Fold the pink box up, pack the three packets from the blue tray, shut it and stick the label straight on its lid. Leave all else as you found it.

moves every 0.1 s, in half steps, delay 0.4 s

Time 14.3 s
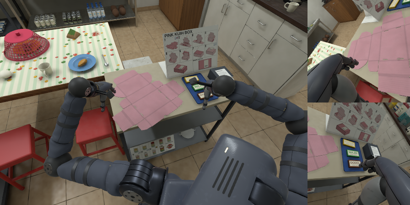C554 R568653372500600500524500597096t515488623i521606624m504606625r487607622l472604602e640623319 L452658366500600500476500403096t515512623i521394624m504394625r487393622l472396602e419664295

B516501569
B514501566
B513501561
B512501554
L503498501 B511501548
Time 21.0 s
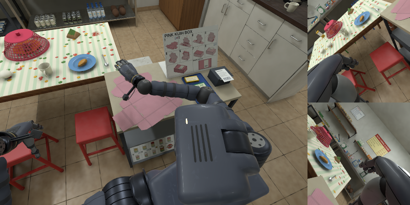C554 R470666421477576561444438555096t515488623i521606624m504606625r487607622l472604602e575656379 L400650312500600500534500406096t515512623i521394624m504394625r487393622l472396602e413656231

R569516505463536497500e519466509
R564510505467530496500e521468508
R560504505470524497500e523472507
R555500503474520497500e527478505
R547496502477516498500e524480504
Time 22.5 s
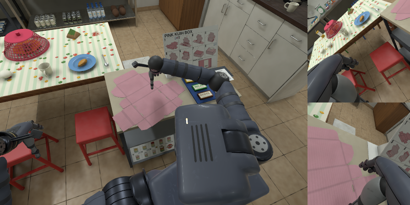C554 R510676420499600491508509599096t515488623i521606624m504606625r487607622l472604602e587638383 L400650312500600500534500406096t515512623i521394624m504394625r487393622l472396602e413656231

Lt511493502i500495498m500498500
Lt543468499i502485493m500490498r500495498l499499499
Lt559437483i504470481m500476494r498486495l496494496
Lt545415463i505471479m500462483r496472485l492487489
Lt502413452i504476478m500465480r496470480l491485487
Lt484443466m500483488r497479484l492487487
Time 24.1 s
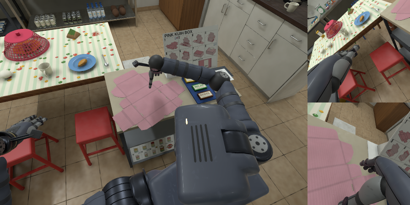C554 R510676420499600490508510599088t556516623i523621617m504618624r487613620l471604602e587638383 L400650312500600500534500406027t556396575i526361602m504347602r482355597l460377585e413656231

Rt491509494 Lt498499500
Rt494503499l499503496 L501500502t499500500
R500506500t496502500l499502497 L514510516500502500500
R499512503l499502497 L531524534498504501500
R498518505 L549538552497506499500t501500500
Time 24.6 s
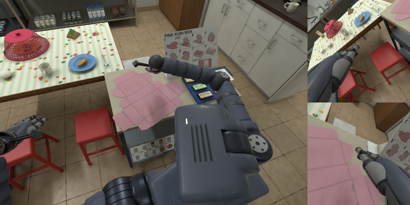C554 R510676420499600490508510599030t560602575i526641601m505653603r483644598l461621588e587638383 L400650312500600500534500406028t555396575i526360601m504347602r482355598l460377585e413656231

R498520505 L560548567497506499500
R498522505t501500500 L565552571497506499500
R497524508 L565550571499508498500
R497528508 L565550571500508500500t501500500
R497530508 L565552573500508500500
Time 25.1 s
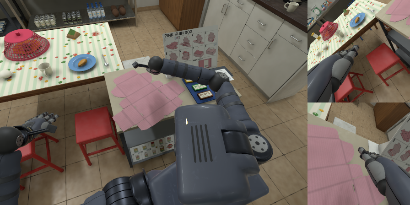C554 R510680421499600490508510599028t556604575i526641601m505654602r482645597l460623585e587640383 L410658323500600498531498405028t556396575i526360601m504347602r482355598l460377585e412651232

R495532509t498501500 L567552572499508498500
R495532509 L565552573499506498500e495400584
R497534508 L565552573499506498500t498499500e503416605
R497534508t501500500 L565552573499508498500
R495532509 L565552573499508498500
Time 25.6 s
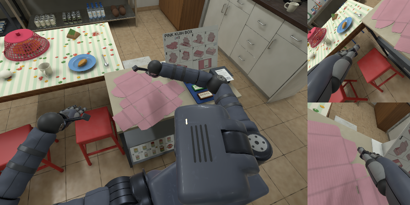C554 R509687423499600490508510599029t557603574i526641601m505654602r482645597l460623585e586644383 L427672342500600495524495403029t557397575i526360601m504347602r482355598l460377585e408627244

R497528508 L565550573499508498500t501500500
R496526506t499500500 L567550572500508500500
R496524506t498501500 L567552572500506500500e533498617
R498522505 L567552572499506498500t499500500e538512613
R498518505t499500500 L565550571499508498500t498499500e540520603
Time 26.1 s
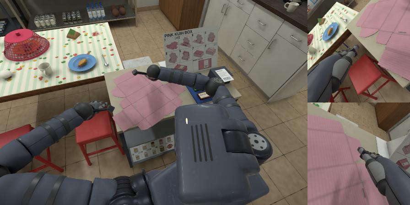C554 R508696425499600490508510599029t557603574i526641601m505654602r482645597l460623585e585647382 L443685360501600493518493402028t556396575i526360601m504347602r482355598l460377585e410610268

R500514504 L556540562500506500500
R499510503 L542530547500504500500t500499500
R498506501t500501500 L524516528t500500499
R499502498 L509506509t501500500
hold
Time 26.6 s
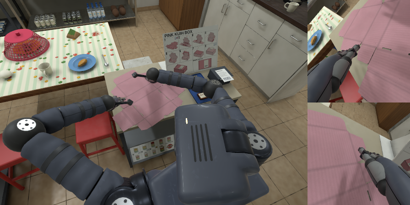C554 R507702427499600490508510599028t556604574i526641601m505654602r482645597l460623585e583651382 L462700380500599490511490401028t556396574i526360601m504347602r482355598l460377585e422610304

Rt499500500
Rt501500500 L499498498
Rt500499500 L488490484t498499500
Rt501500500 L473478462
L458466438
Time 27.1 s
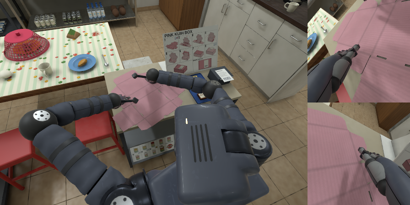C554 R507703427499600490508510599028t556604574i526641601m505654602r482645597l460623585e583651382 L465703383501600490510490401029t557397574i526360601m504347602r482355598l460377585e424612308

L448460423t500501500
Rt499500500 L446456419t501501500
L446456419t501500500
L446456417e466516377
L446456417e471534372
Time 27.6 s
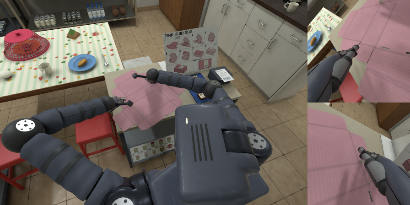C554 R507703427499600490507510599028t557604574i526641601m505654602r482645597l460623585e583651382 L456696371501600491510491401028t555396574i526360601m504347602r482355598l460377585e417608293

L446456417t499500500e480550372
L446456419e488572380
L457464432
L466474447
L479486470
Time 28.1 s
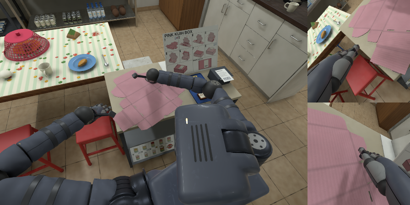C554 R507703427499600490507510599028t555604574i526641601m505654602r482645597l460623585e583652382 L442684349501600491510491401028t556396574i526360601m504347602r482355598l460377585e408615258

L491494491
hold
hold
L500500500498500501500
L499500498
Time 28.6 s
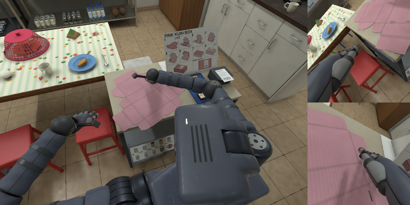C554 R507703427499600490508510599028t555604574i526641601m505654602r482645597l460623585e583651381 L434678337501600491510491401028t555396574i526359601m504347602r482355598l460377585e408630242

L495500498500498500500
L490502498502496499500
L486504498501494497500
L480506496500490496500
L478508495502488495500
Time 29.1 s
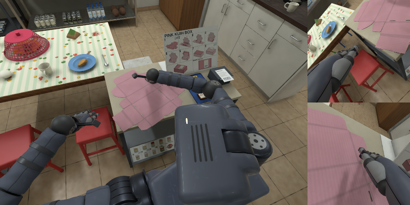C554 R507703427499600490508510599029t555604574i526641600m505654602r482645597l460623585e583651381 L434678337501600490510490401028t555396574i526359601m504347602r482355598l460377585e408630242

L476512496502488495500
L474516497502486495500
L477520498503484492500e503530488
Re502502499 L480522500502486490500e504546494
L483526506502486490500e504556503
